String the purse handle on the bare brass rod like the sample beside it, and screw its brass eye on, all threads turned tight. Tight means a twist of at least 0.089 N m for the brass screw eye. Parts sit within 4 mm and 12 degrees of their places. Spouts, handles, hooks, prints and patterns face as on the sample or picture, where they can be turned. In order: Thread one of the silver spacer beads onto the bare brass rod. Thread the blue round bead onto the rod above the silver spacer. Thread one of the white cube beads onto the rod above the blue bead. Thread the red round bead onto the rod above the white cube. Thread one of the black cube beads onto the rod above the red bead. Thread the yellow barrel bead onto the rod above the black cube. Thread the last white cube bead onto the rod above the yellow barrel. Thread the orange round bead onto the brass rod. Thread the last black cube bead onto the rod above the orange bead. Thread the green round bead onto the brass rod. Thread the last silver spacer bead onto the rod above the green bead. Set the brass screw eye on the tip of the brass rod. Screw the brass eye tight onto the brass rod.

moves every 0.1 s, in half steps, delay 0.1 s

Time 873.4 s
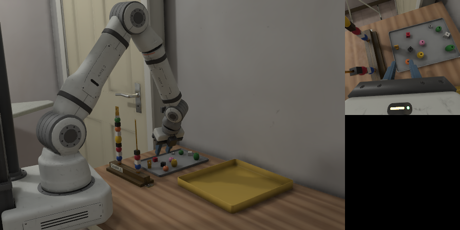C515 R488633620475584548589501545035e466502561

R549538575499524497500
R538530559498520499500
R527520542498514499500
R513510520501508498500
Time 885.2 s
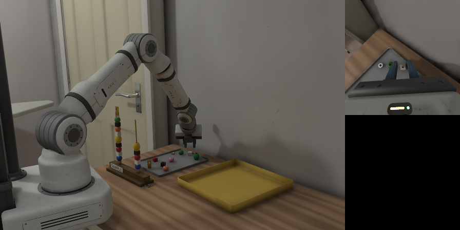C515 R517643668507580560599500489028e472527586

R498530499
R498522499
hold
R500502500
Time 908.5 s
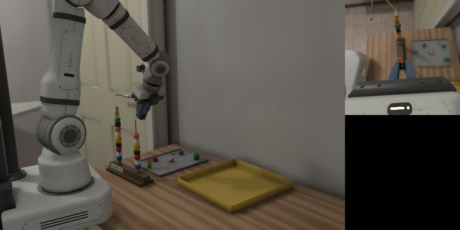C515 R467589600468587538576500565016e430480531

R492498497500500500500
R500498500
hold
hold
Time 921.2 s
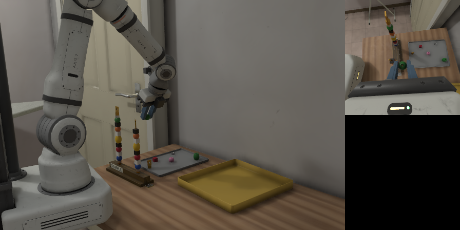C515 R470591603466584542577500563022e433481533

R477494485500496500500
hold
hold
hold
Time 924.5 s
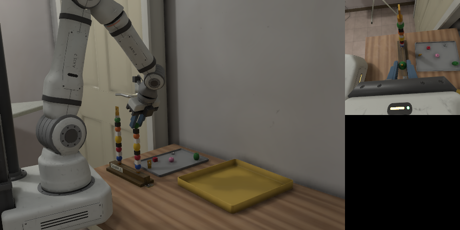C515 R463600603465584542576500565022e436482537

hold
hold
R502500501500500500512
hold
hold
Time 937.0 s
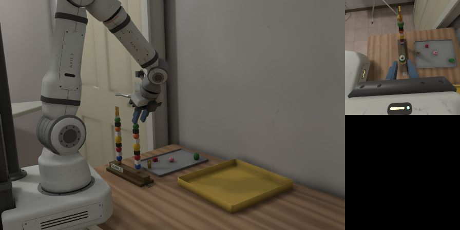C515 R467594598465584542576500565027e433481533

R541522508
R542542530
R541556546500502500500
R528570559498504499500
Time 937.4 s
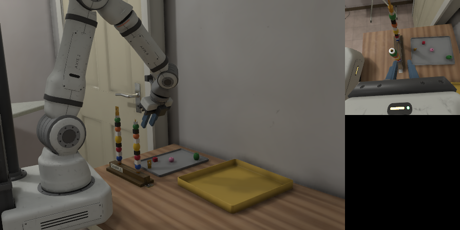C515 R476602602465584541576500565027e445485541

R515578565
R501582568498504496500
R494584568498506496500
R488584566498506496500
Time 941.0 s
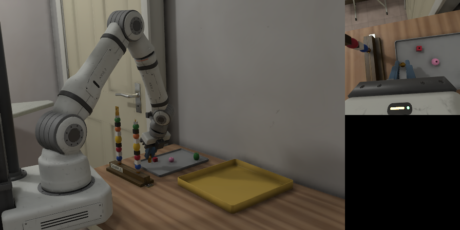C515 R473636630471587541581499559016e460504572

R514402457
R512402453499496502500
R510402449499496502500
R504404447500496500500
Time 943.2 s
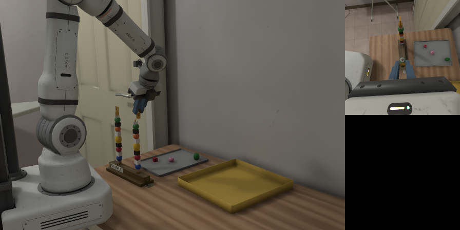C515 R466585600468587538576500565016e427480529

R492502509
R492502509
R492502509
R491502506
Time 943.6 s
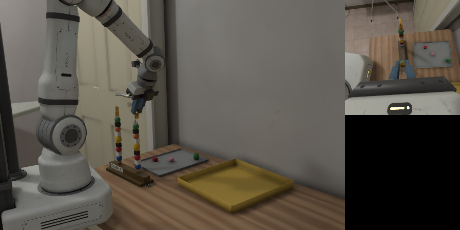C515 R464586602468587538576500565016e427480529

R494504506
R496508502
R499510502
R500512500
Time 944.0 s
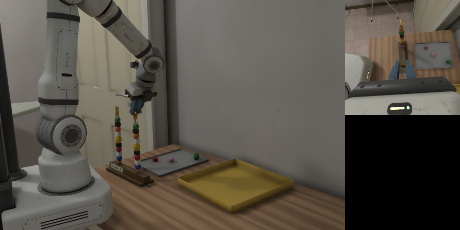C515 R463587603468586538576500565016e428480530

R500510500
R500508500
R500506500
R500500500
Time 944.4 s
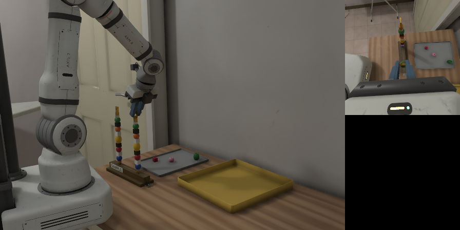C515 R463589603468586538576500565016e428480531

hold
hold
hold
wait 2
R500500500500510500500
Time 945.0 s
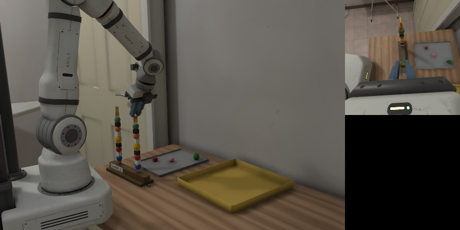C515 R463589603468586538576500565016e428480531

R500500500500520500500
R500500500500530500500
R502500501500534500500
R502500501500532500500
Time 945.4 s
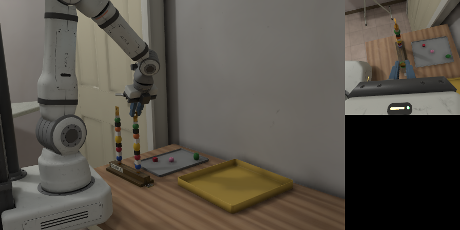C515 R463589603475586544587500549016e425480528

R500502500500526500517
R500502500498516499500
hold
hold
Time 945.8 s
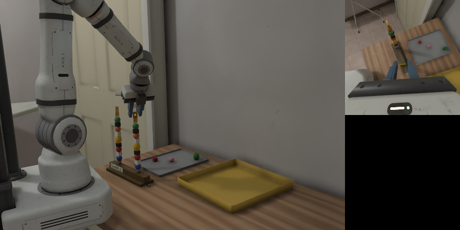C515 R463589603481587546593500538033e422479526

hold
R500500500491494496500
R500500500481488492500
R500500500474486488500
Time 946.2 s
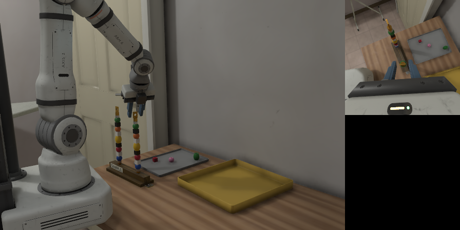C515 R463589603482590540591500542033e423479527

R499502497473486487500
R501502496474484485500
R501500498474484485500
R501500498474484485500
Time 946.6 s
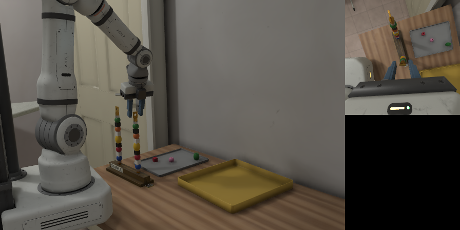C515 R463589603488597520586500551033e424480529

R501502498475486483500
R501500498476486482500
R501500498478480483500
R501500498488446490500
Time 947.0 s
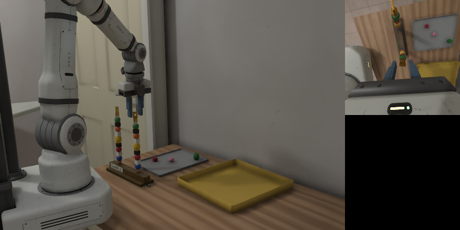C515 R463589602498600504581499559033e425480532

R501502498495410497500
R500498500500390500500
R500498500500388500500
R500500500500388500500
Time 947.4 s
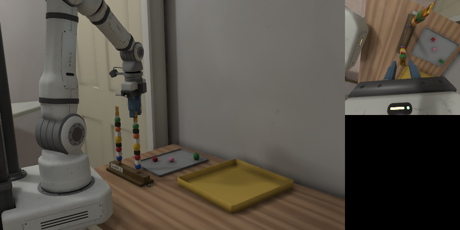C515 R463589602500600500531500595033e425480534

R500500500500386500500
R500500500500386500500
R500500500500386500500
R500500500499386502500
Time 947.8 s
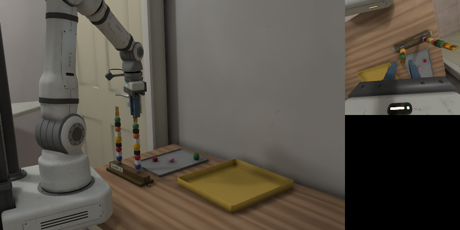C515 R463589602501600500444500583033e425480534

R500500500499386502500
R500500500500386500500
R500500500500386500500
R500498500500386500500
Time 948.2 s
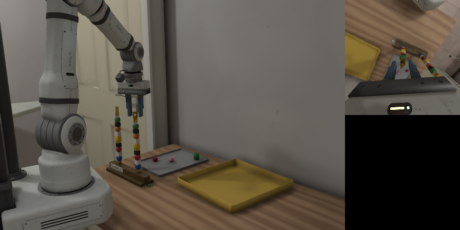C515 R463590602500600500401500517033e425480534

R500500500500386500500
R500500500500386500500
R498500499500386500500
R500498500500386500500
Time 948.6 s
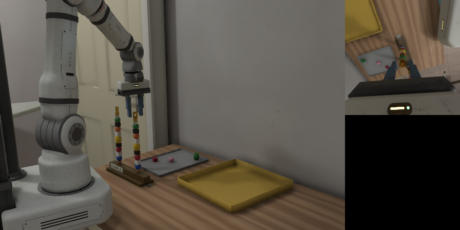C515 R463590602500600500420500440033e425480534

R500500500500386500500
R500500500500386500500
R500500500499386502500
R500498500500386500500
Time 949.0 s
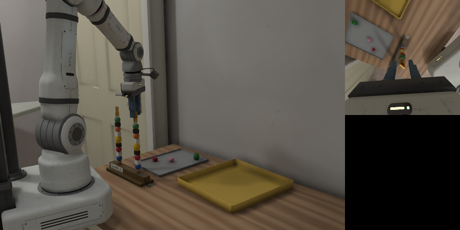C515 R463590602500600500478500402033e425480534

R500500500500394500500
R500500500500432500500
R500500500500472500500
hold
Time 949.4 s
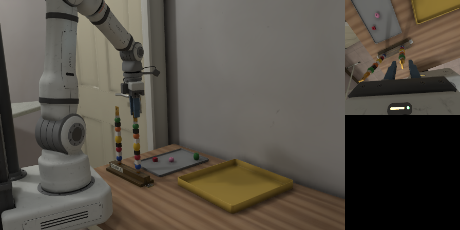C515 R463589602500600500538500407033e425480534

hold
hold
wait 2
R499500502500500500467
hold
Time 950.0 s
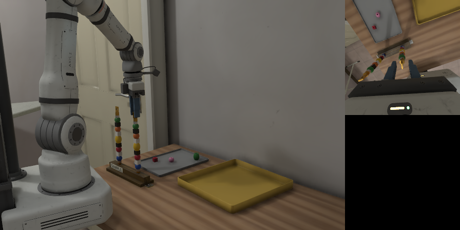C515 R463589602501600500538500408033e425480534

hold
hold
hold
hold
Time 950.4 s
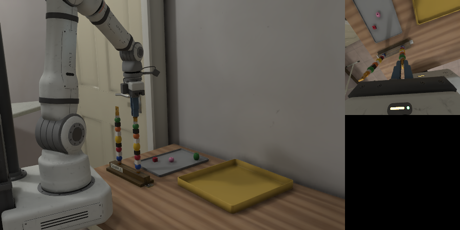C515 R463590602501600500538500408004e425480534

hold
hold
R500500500500508500500
R500500500500546500500
R500500500500588500500
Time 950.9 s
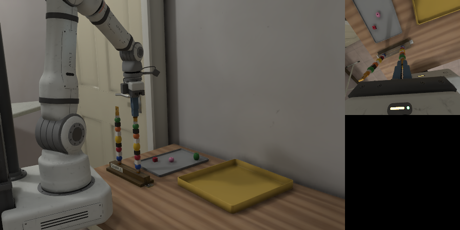C515 R463590602501600500537500407004e425480534

R500500500500612500500
R500500500500616500500
R500498500500616500500
R500498500500616500500
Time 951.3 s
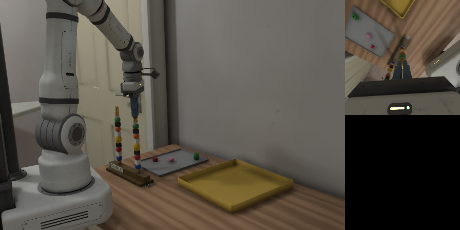C515 R463590602500600500468500405004e425480534

R500498500500616500500
R500500500500616500500
R500500500500618500500
R500498500500618500500
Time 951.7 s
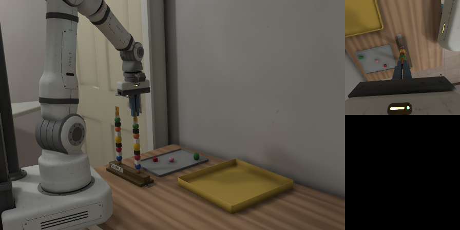C515 R463590602500600500409500459004e425480534

R500498500500616500500
R500498500500616500500
R500500500500616500500
R500500500500616500500
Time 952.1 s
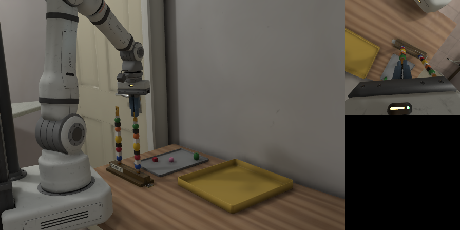C515 R463590602500600500413500549004e425480534

R500498500500616500500
R498498499500618500500
R498498499500618500500
R500500500500616500500
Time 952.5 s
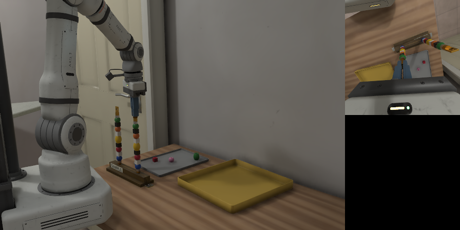C515 R463590602500600500478500597004e425480534

R500500500500616500500
R500498500500616500500
R500498500500616500500
R500498500500618500500
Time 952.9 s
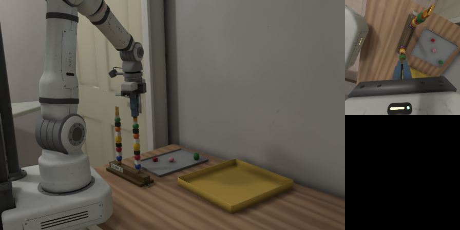C515 R463590602500600500556500583004e425480534

R500500500500618500500
R500500500500616500500
R500500500500616500500
R500498500500610500500
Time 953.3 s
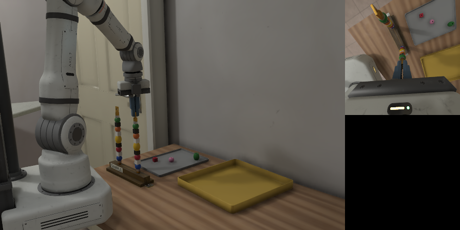C515 R463590602500600500597500525004e425480534

R498498499500572500500
hold
hold
hold
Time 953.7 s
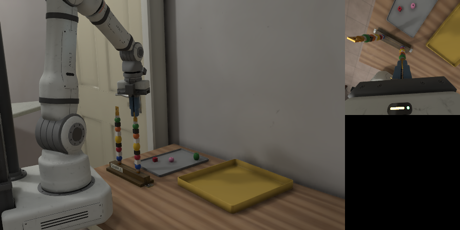C515 R463590602500600500596500473004e425480534

R500498500499454502523
R500498500499408502500
R500500500500386500500
R500500500500384500500
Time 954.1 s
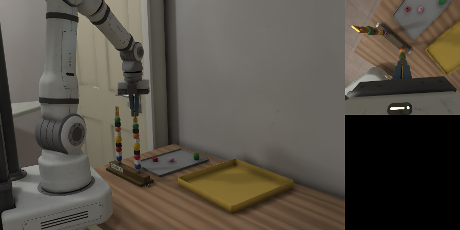C515 R463589602500600500599500513012e425480534

R500500500500384500500
R500500500499382502500
R501500498499382502500
R500500500502384501500
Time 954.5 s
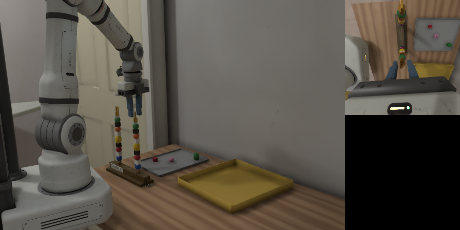C515 R463589602500600500565500576027e425480534

R500500500502384501500
R500498500500384500500
R500498500500384500500
R500500500500384500500
